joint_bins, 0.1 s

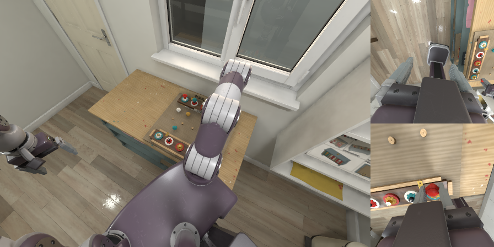R joints 67 40 33 128 0 -22 5, 138 -372 106, 0 0 -100, -95 -31 0, 34. L joints -2 12 5 107 0 56 2, 415 177 412, 0 0 -100, 0 -100 0, 94. Torso joints 818. Base. Head -43 57. Camera -7 -49 901, 40 -37 -84, -68 -73 0

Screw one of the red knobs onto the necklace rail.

127 128 131 130 128 123 129 75 128 128 128 128 128 128 128 255 128 128 128 128 128 128
